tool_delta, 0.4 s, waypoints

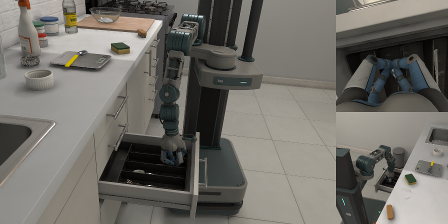R 80 812 1006, 15 99 -2, -87 13 -47, 6, tips 0 -11 153, 13 0 153, 0 14 153, -15 0 154. Camera 855, 3 48 88, 100 -6 0

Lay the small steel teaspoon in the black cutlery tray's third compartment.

R500500488500500500511t500492501i506500501m500506501r495500500
